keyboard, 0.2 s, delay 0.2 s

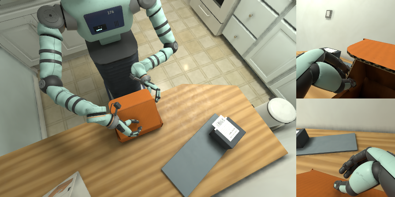R -43 678 149, 64 66 41, 39 18 -90, 15, tips 13 25 104, 18 53 105, 4 53 105. L 29 708 278, -3 39 -92, -95 29 15, 2, tips 13 -31 105, 19 -49 106, 4 -43 104. Base. Camera 1662, 0 92 39, 100 0 0

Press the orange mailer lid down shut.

L> x2 thumb 1 2 1 index 0 -2 1
